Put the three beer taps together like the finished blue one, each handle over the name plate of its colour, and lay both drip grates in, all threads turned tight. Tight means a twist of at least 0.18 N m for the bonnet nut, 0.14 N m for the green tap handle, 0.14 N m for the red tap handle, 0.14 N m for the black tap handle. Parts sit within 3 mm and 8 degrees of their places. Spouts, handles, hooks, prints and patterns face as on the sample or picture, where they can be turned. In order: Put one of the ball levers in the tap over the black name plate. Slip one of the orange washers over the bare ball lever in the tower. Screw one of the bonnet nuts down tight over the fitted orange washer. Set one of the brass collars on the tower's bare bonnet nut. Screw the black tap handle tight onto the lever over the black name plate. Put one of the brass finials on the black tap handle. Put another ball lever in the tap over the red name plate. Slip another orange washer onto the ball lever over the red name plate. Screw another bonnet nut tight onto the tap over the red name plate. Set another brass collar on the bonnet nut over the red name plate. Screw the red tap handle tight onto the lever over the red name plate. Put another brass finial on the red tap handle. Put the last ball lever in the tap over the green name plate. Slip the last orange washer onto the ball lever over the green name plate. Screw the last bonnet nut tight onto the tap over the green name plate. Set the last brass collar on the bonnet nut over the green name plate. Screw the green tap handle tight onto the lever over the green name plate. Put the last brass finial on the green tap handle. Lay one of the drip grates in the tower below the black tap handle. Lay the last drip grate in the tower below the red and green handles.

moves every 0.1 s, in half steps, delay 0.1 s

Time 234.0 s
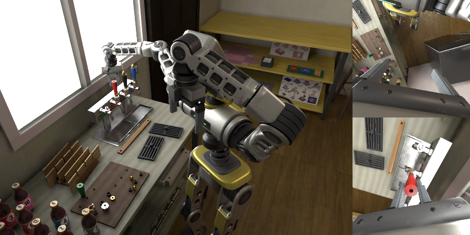C536 R407703610500600500400500496029e476643590 L503622415500600500556500417110e559601384

R500500500500610500500
R499500498500610500500
R499500498500612500500
R498500501500612500500
R498500501498610501500e499496498
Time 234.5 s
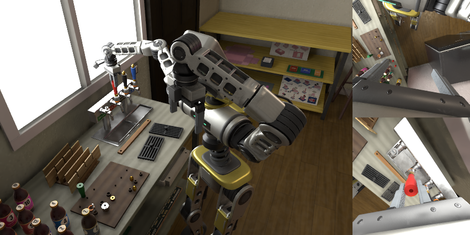C536 R407703610501600500447500585029e476641589 L503622415500600500556500417110e559601384

R498500501498610501500
R500500500500610500500
R500500500500612500500
R500500500500612500500e501492497
R498500501500610500500
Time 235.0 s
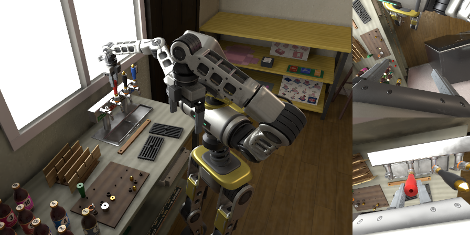C536 R407703610500600499555501583029e475638588 L503622415500600500556500417110e559601384

R498500501500610500500
R498500501500612500500
R500500500502612499500
R500500500502610499500e498488496
R500500500500610500500
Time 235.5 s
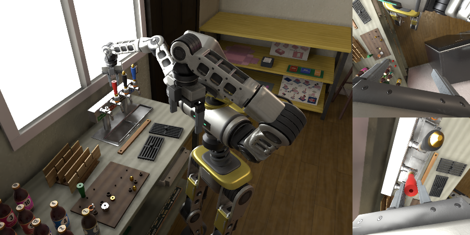C536 R407703610500600499600500505029e474635587 L503622415500600500556500417110e559601384

R501500502500610500500
R500500500500612500500
R500500500500612500500
R500500500499610498500
R500500500499610498500e492490490
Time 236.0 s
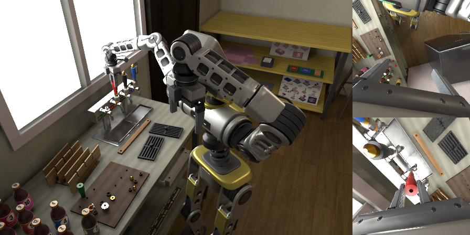C536 R407703610499600500554500416029e473631585 L503622415500600500556500417110e559601384

R500500500500604500500
R500500500500572500500
R500500500500538500510
hold
R500500500500504500500
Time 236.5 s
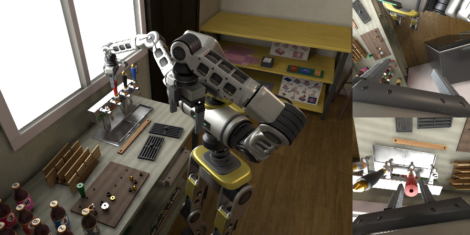C536 R407703610499600500491500400039e471628582 L503622415500600500556500417110e559601384

hold
hold
R500502500500452500500
R500502500500406500500
R500500500500390500500
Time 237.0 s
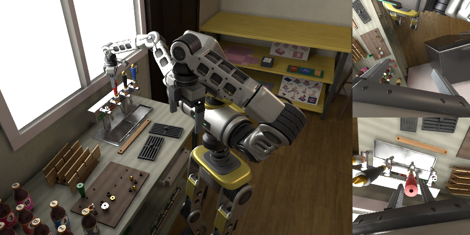C536 R407703610499600500514500401039e471629583 L503622415500600500556500417110e559601384

R500500500500390500500
R500500500500390500500e510520513
R500500500502388499500
R500500500503388501500
R500500500500390500500
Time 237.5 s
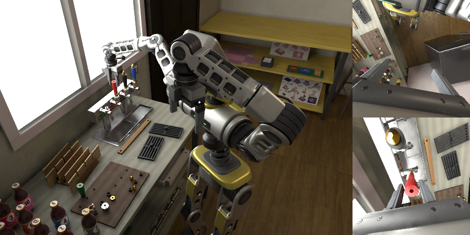C536 R407703610500600500593500462039e474634586 L503622415500600500556500417110e559601383

R500500500500390500500
R500500500500388500500
R500500500500388500500e507520508
R500500500501390502500
R500500500501390502500
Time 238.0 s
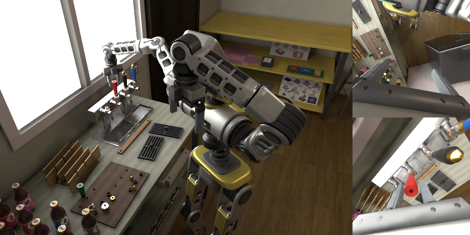C536 R407703610500600499579501561039e475637588 L503622415500600500556500417110e559601383

R501500502500388500500
R500500500500388500500
R500500500500390500500
R500500500500390500500
R500500500501388502500
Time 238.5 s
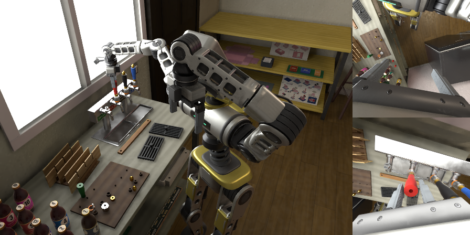C536 R407703610500600499487501599039e475640589 L503622415500600500556500417110e559601384

R500500500501388502500e506510504
R500500500500390500500
R500500500502390499500
R500500500501388502500
R500500500500388500500e503512503
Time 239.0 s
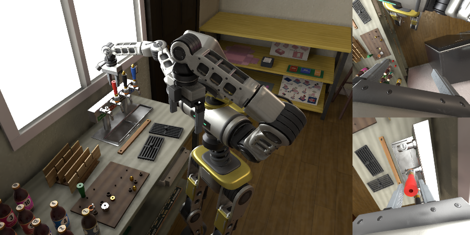C536 R407703610500600500404500528039e476643590 L503622415500600500556500417110e559601384

R500500500500390500500
R500502500500390500500
R500500500500388500500
R500500500500388500500
R500500500501396502500
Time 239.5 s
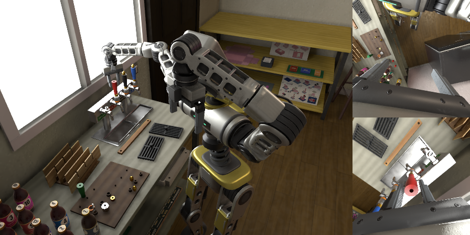C536 R407703610500600500421500439039e476644590 L503622415500600500556500417110e559601384

R500500500501436502500
R500500500500478500500
R500500500
R500500500500500500461
hold
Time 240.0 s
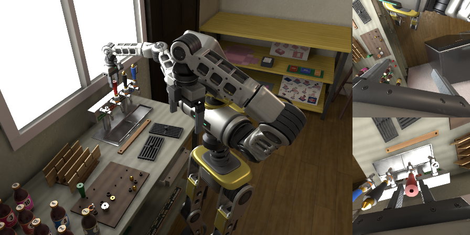C536 R407703610500600500451499413039e477645590 L503622415500600500556500417110e559601384

hold
hold
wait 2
R500500500500546500500e496502502
R500500500499592498500
R500500500500608500500
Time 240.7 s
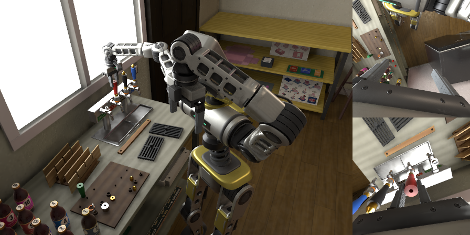C536 R407703610500600500432500427029e477645590 L503622415500600500556500417110e559601384

R500500500500610500500e500498500
R500500500500610500500
R500500500500610500500
R500500500500610500500
R500500500500610500500
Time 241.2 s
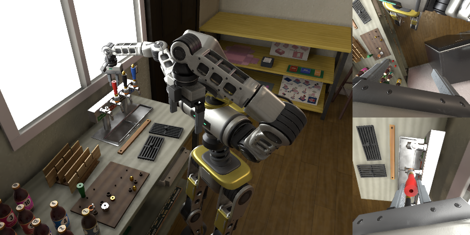C536 R407703610500600500402500521029e476644590 L503622415500600500556500417110e559601384

R500500500500610500500
R500500500500610500500e499496498
R500500500498610501500
R498500501498610501500
R497500499500610500500
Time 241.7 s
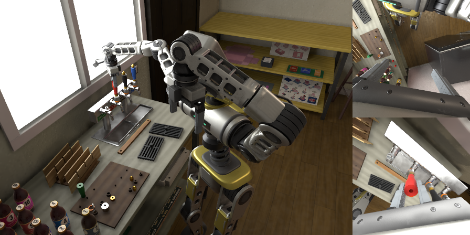C536 R407703610500600499468501595029e476641589 L503622415500600500556500417110e559601384

R497500499500610500500
R500500500500610500500e502494499
R500500500500610500500
R498500501500610500500
R498500501500610500500
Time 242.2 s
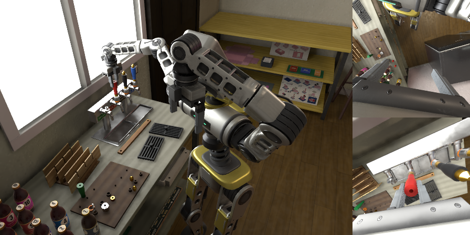C536 R407703610500600499565500576029e475639588 L503622415500600500556500417110e559601384

R500500500500610500500
R500500500500610500500
R500500500500610500500
R498500501500610500500e498490494
R498500501500610500500
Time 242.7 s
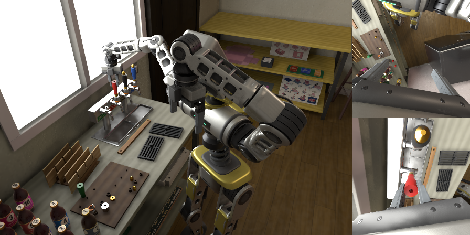C536 R407704610500600499598500483029e474635587 L503622415500600500556500417110e559601384

R500500500500610500500
R500500500500610500500
R500500500500610500500e495488493
R500500500499610498500
R500500500499604498500
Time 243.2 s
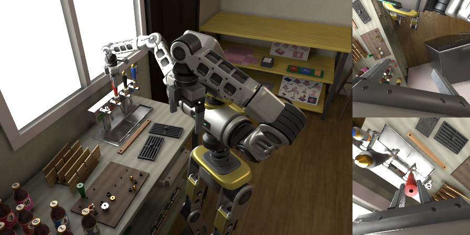C536 R407704610499600500535500406029e473631584 L503622415500600500556500417110e559601384

R500500500500572500500
R500500500500536500510
R500500500500514500500
hold
hold
